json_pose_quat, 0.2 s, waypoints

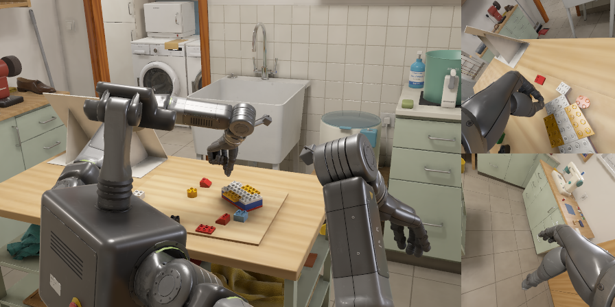R 330 -407 232, 0 0 -100, 98 -20 0, 96, tips 15 -12 123, 21 106 124, 4 106 125, -13 107 122, -28 104 102. L 570 277 96, 0 1 -100, -8 -100 -1, 0, tips 14 -42 124, 18 -52 126, 7 -44 72, -10 -41 64, -21 -39 58. Base. Camera -296 -776 687, 60 71 -36, 76 -65 -3
{"right": {"position": [0.330, -0.407, 0.232], "rotation": [0.002, -0.774, -0.634, -0.001], "gripper": 0.096, "thumb": [0.015, -0.012, 0.123], "index": [0.021, 0.106, 0.124], "middle": [0.004, 0.106, 0.125], "ring": [-0.013, 0.107, 0.122], "little": [-0.028, 0.104, 0.102]}, "left": {"position": [0.570, 0.277, 0.096], "rotation": [0.004, -0.999, 0.039, -0.002], "gripper": 0.000, "thumb": [0.014, -0.042, 0.124], "index": [0.018, -0.052, 0.126], "middle": [0.007, -0.044, 0.072], "ring": [-0.010, -0.041, 0.064], "little": [-0.021, -0.039, 0.058]}, "base": [0.000, 0.000, 0.000]}

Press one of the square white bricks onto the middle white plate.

{"left": {"position": [0.584, 0.282, 0.095], "rotation": [0.004, -1.000, 0.008, -0.002], "gripper": 0.006, "thumb": [0.014, -0.028, 0.125], "index": [0.016, -0.065, 0.127], "middle": [0.007, -0.044, 0.073], "ring": [-0.010, -0.041, 0.065], "little": [-0.021, -0.039, 0.059]}}
